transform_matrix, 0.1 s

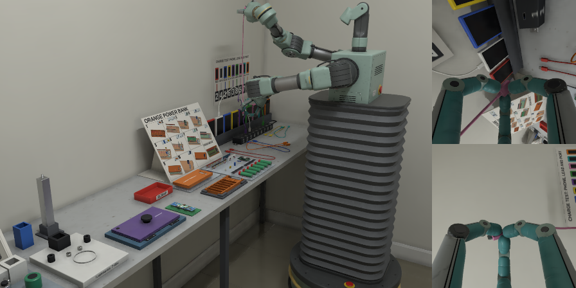R 578 36 704, 77 -64 7, 36 35 -86, 2, tips 0 -13 136, 8 2 133, -5 4 127. L 594 21 196, 71 25 -65, -62 -22 -76, 15, tips 0 16 130, 14 -6 130, -14 -6 130. Base. Camera -454 1933 679, 51 -81 -29, -84 -54 0
right matrix: -0.527 0.365 0.767 0.578 -0.688 0.346 -0.638 0.036 -0.498 -0.864 0.068 0.704; gripper: 0.002; thumb: 0.000 -0.013 0.136; index: 0.008 0.002 0.133; middle: -0.005 0.004 0.127
left matrix: 0.335 -0.616 0.713 0.594 -0.942 -0.221 0.252 0.021 0.002 -0.756 -0.654 0.196; gripper: 0.015; thumb: 0.000 0.016 0.130; index: 0.014 -0.006 0.130; middle: -0.014 -0.006 0.130
base: 0.000 0.000 0.000

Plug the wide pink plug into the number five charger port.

right matrix: -0.527 0.365 0.767 0.577 -0.688 0.346 -0.638 0.036 -0.498 -0.864 0.068 0.704; gripper: 0.000; thumb: 0.000 0.001 0.125; index: -0.007 -0.003 0.122; middle: 0.001 -0.001 0.124
left gripper: 0.022; thumb: 0.000 0.019 0.133; index: 0.017 -0.011 0.133; middle: -0.017 -0.010 0.133
